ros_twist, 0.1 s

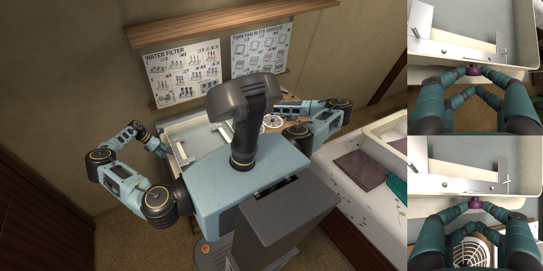R 471 -283 45, 41 35 -84, 90 -5 42, 19, tips 19 -17 130, 19 18 131, -19 6 126, -19 -6 126. L 485 139 42, -38 -51 -77, -91 3 42, 18, tips 19 14 130, 19 -20 131, -19 -5 127, -19 6 127. Base. Camera -188 204 828, 64 -27 -72, -44 -90 -6

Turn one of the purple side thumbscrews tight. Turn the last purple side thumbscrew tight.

right_twist: {linear: {x: 0.000, y: 0.000, z: 0.000}, angular: {x: 0.11, y: 1.67, z: -0.01}}
right_gripper: {position: 0.004}
right_thumb: {thumb_x: 0.000, thumb_y: 0.000, thumb_z: 0.000}
right_index: {index_x: 0.000, index_y: 0.000, index_z: 0.000}
right_middle: {middle_x: 0.000, middle_y: 0.000, middle_z: 0.000}
right_ring: {ring_x: 0.000, ring_y: 0.000, ring_z: 0.000}
left_twist: {linear: {x: 0.004, y: -0.001, z: 0.003}, angular: {x: -0.03, y: -1.67, z: 0.01}}
left_gripper: {position: 0.004}
left_thumb: {thumb_x: 0.000, thumb_y: 0.016, thumb_z: 0.009}
left_index: {index_x: 0.000, index_y: -0.021, index_z: 0.014}
left_middle: {middle_x: 0.000, middle_y: -0.024, middle_z: 0.010}
left_ring: {ring_x: 0.000, ring_y: 0.020, ring_z: 0.010}
cmd_vel: {linear: {x: 0.000, y: 0.000}, angular: {z: 0.00}}
